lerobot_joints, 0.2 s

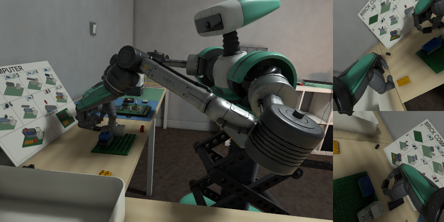R joints 107 27 -89 94 65 -64 47, 606 22 95, 0 1 -100, 90 43 0, 13, tips 15 28 124, 17 68 125, 6 45 63, -10 42 56, -22 41 51. L joints 80 68 -49 114 71 -75 27, 561 252 140, 0 0 -100, -96 26 0, 11, tips 17 -28 107, 18 -66 108, 6 -43 74, -10 -40 66, -21 -39 59. Torso joints 132. Base. Camera 464 778 379, -15 -94 -31, -99 14 6
{"right_j1.pos": 107.0, "right_j2.pos": 27.0, "right_j3.pos": -88.7, "right_j4.pos": 93.9, "right_j5.pos": 65.0, "right_j6.pos": -64.4, "right_j7.pos": 47.1, "right_grip.pos": 14, "right_thumb_x.pos": 14.7, "right_thumb_y.pos": 28.2, "right_thumb_z.pos": 123.8, "right_index_x.pos": 16.9, "right_index_y.pos": 67.8, "right_index_z.pos": 125.1, "right_middle_x.pos": 6.5, "right_middle_y.pos": 44.7, "right_middle_z.pos": 62.9, "right_ring_x.pos": -10.3, "right_ring_y.pos": 41.8, "right_ring_z.pos": 55.9, "right_little_x.pos": -21.8, "right_little_y.pos": 41.5, "right_little_z.pos": 50.8, "left_j1.pos": 79.7, "left_j2.pos": 68.0, "left_j3.pos": -49.5, "left_j4.pos": 114.4, "left_j5.pos": 70.9, "left_j6.pos": -74.9, "left_j7.pos": 26.8, "left_grip.pos": 12, "left_thumb_x.pos": 17.5, "left_thumb_y.pos": -28.3, "left_thumb_z.pos": 106.7, "left_index_x.pos": 17.6, "left_index_y.pos": -65.9, "left_index_z.pos": 107.7, "left_middle_x.pos": 6.4, "left_middle_y.pos": -43.5, "left_middle_z.pos": 74.4, "left_ring_x.pos": -10.1, "left_ring_y.pos": -40.3, "left_ring_z.pos": 66.2, "left_little_x.pos": -21.5, "left_little_y.pos": -38.9, "left_little_z.pos": 59.1, "t1.pos": 132.3, "forward.pos": 0.0, "left.pos": 0.0, "turn_left.pos": 0.0}

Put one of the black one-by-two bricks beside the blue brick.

{"right_j1.pos": 108.0, "right_j2.pos": 26.0, "right_j3.pos": -89.2, "right_j4.pos": 96.4, "right_j5.pos": 61.1, "right_j6.pos": -70.8, "right_j7.pos": 58.9, "right_grip.pos": 0, "right_thumb_x.pos": 20.3, "right_thumb_y.pos": 64.2, "right_thumb_z.pos": 107.7, "right_index_x.pos": 21.1, "right_index_y.pos": 31.7, "right_index_z.pos": 107.9, "right_middle_x.pos": 6.5, "right_middle_y.pos": 44.7, "right_middle_z.pos": 62.8, "right_ring_x.pos": -10.5, "right_ring_y.pos": 42.0, "right_ring_z.pos": 55.7, "right_little_x.pos": -21.4, "right_little_y.pos": 41.5, "right_little_z.pos": 50.7, "left_j1.pos": 79.7, "left_j2.pos": 68.0, "left_j3.pos": -49.5, "left_j4.pos": 114.4, "left_j5.pos": 70.9, "left_j6.pos": -74.9, "left_j7.pos": 26.8, "left_grip.pos": 12, "left_thumb_x.pos": 17.5, "left_thumb_y.pos": -28.9, "left_thumb_z.pos": 106.2, "left_index_x.pos": 17.6, "left_index_y.pos": -65.9, "left_index_z.pos": 107.7, "left_middle_x.pos": 6.4, "left_middle_y.pos": -43.6, "left_middle_z.pos": 73.6, "left_ring_x.pos": -10.1, "left_ring_y.pos": -40.2, "left_ring_z.pos": 66.0, "left_little_x.pos": -21.4, "left_little_y.pos": -39.4, "left_little_z.pos": 58.9, "t1.pos": 132.2, "forward.pos": 0.0, "left.pos": 0.0, "turn_left.pos": 0.0}
